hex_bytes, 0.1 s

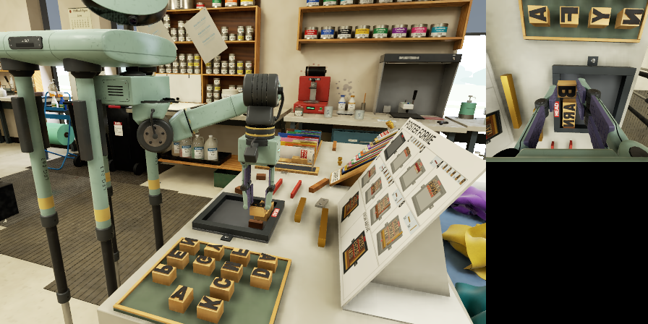R 40 283 634, 1 100 -1, -96 1 29, 33. Base. Camera 365, 0 29 96, 100 -2 0

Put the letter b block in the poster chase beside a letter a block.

79981F8397FF800813C56800800800
